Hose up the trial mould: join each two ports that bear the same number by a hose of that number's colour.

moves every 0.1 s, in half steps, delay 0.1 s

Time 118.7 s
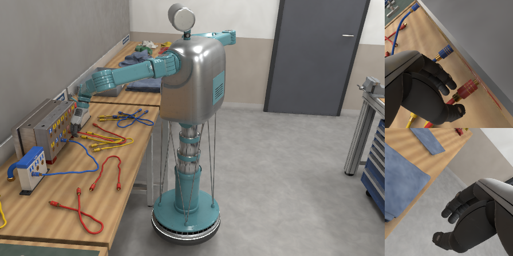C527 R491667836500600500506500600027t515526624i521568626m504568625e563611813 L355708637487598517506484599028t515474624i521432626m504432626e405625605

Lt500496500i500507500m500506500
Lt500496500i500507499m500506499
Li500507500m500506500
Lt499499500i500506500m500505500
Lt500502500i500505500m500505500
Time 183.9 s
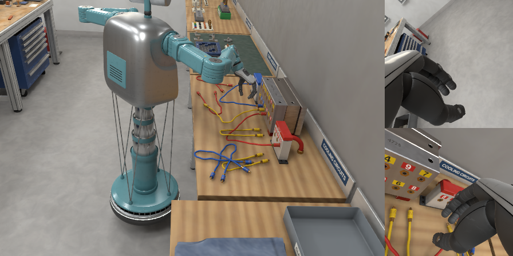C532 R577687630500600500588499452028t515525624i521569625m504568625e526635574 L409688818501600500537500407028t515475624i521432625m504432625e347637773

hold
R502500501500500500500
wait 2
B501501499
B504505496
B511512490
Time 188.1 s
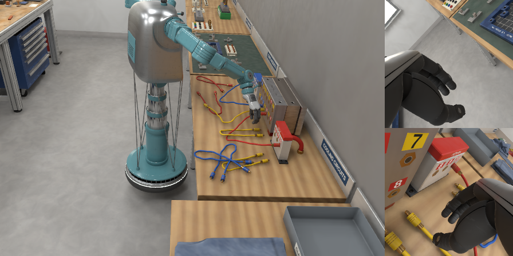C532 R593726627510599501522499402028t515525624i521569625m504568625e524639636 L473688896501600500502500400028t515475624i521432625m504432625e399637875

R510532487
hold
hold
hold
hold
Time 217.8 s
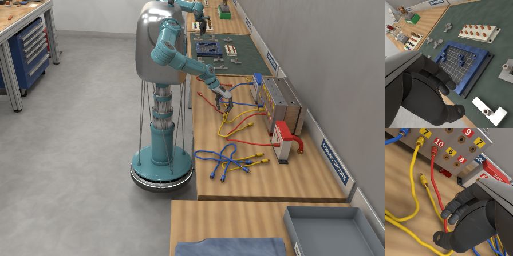C532 R552718645500600500595500468024t515527624i521566626m504567625e474635618 L529688882501600500468500405028t515475624i521432625m504432625e453637887

R500510500
R500536500
R500564500
R500578500
R500580500
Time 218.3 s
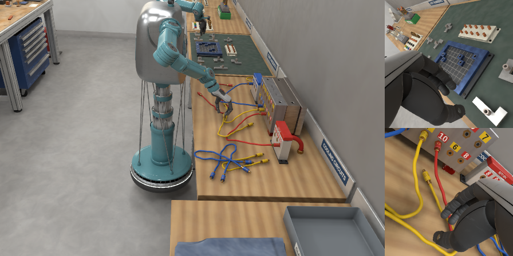C532 R552727645500600500595500468024t515527624i521566626m504567625e480638618 L529688882501600500468500405028t515475624i521432625m504432625e453637887

R500566500
R500552500
R500544500
R499536502
R500520500
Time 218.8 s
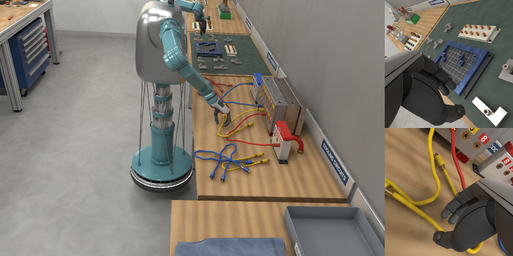C532 R552742646500600500595500468024t515527624i521566626m504567625e489643620 L529688882501600500468500405028t515475624i521432625m504432625e453637887

hold
Ri500501500
Rt500504500i500496500m500496500
Rt500505500i500495500m500495500
Rm501495500
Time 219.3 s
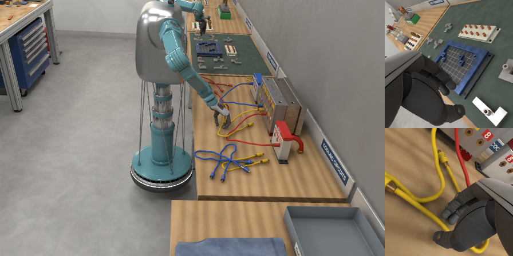C532 R552743646500600500595500468019t515530624i521564626m504564625e490643620 L529688882501600500468500405028t515475624i521432625m504432625e453637887

Rt500504500i500493500m500495500
Rt500504500m500495500
Rt500504500
R497504501t500509497i499491497m500497498
Rt502522492i499482493m501492497
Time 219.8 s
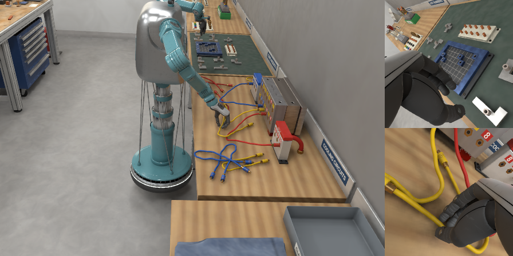C532 R553743646501600500595500468006t515536624i521558626m504557625e490643620 L529688882501600500468500405028t515475624i521432625m504432625e453637887

Rt503526488i498479491m501491496
Rt502518493i499485494m500494498
Rt500512496i497490497m500497499
Rt498510497i494493498
Rt499507498i496493498m500499500
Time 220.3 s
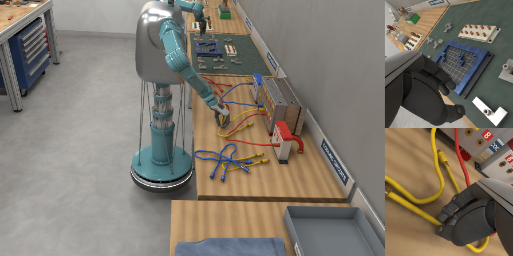C532 R552743646500600500595500468003t516537624i523555626m504555624e490643620 L529688882501600500468500405028t515475624i521432625m504432625e453637887

Rt499505498i498495498
Rt500504499
Rt500503500i500497499m500500501
Rt500503500
R491502496499498502500t500502500m500501501
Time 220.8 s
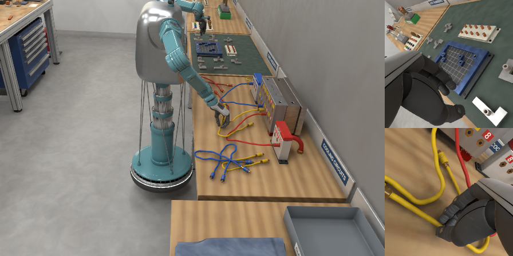C532 R552743646500600500595500468003t515536624i521555626m504554625e490643620 L529688882501600500468500405028t515475624i521432625m504432625e453637887

R473502486499492502500
R453502477500486500500
R439502471500484500500
R434500471500484500500
R441500474501484503500
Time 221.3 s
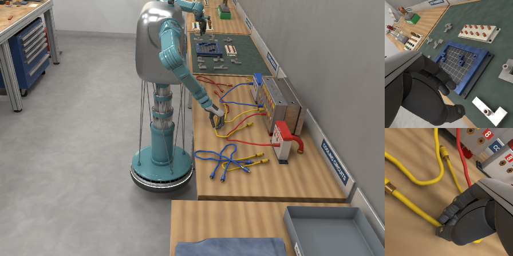C532 R541743641500600500598500479004t515536625i521555626m504556625e480639618 L529688882501600500468500405028t515475624i521432625m504432625e453637887

R456500481501486503500t500501499i500498499
R476500490t500494500i500507501m500507501
R491502496t500484500i500519501m500517500
Rt500479500i500524500m500520500
Ri500519499m500520499
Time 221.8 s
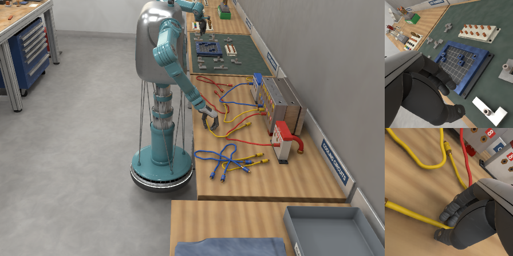C532 R535743638499600500599501485031t515523625i521568626m504570625e475636618 L529688882501600500468500405028t515475624i521432625m504432625e453637887

Ri500513499m500514499
Ri500505500
Ri500501500m500500501
Rm500497501
Ri500499500
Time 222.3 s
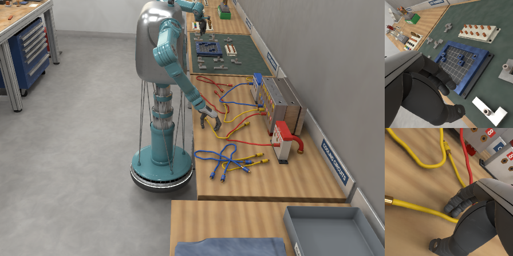C532 R535743638499600500599501485051t515514624i521580625m504581625e476637618 L529688882501600500468500405028t515475624i521432625m504432625e453637887

R500498500499500497500m500498500
R503496499499500488500
R505492498497500481500
R504492500497500481500
R504492500497500481500
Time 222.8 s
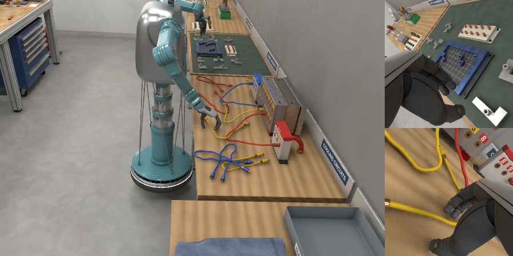C532 R536742638510600498598490485050t515514624i521579625m504580625e475637618 L529688882501600500468500405028t515475624i521432625m504432625e453637887

R504490500498500479500
R504490500496500479500
R504492500496500479500
R504494500498500479500
R504492500498500479500e515506500
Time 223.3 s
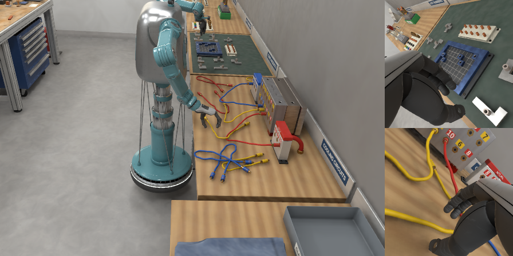C532 R539740638528596496595471486050t515514624i521579625m504580625e476638618 L529688882501600500468500405028t515475624i521432625m504432625e453637887

R504482500497500481500e508498497
R503460499499500488500e483482499
R500442500498500495500e458462501
R500426500499500497500e446450504
R500422500e440448508
